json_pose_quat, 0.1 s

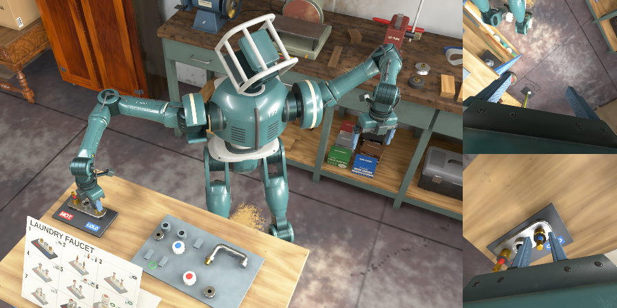R 207 -610 75, -1 0 -100, 82 57 -1, 34. L 310 354 325, 0 0 -100, 0 100 0, 110. Base. Camera 1277 -284 1384, -68 12 -72, 17 98 -1
{"right": {"position": [0.207, -0.610, 0.075], "rotation": [0.005, -0.462, -0.887, 0.002], "gripper": 0.034}, "left": {"position": [0.310, 0.354, 0.325], "rotation": [0.000, -0.001, 1.000, 0.000], "gripper": 0.110}, "base": [0.000, 0.000, 0.000]}

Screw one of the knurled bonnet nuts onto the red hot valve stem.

{"right": {"position": [0.207, -0.609, 0.089]}}
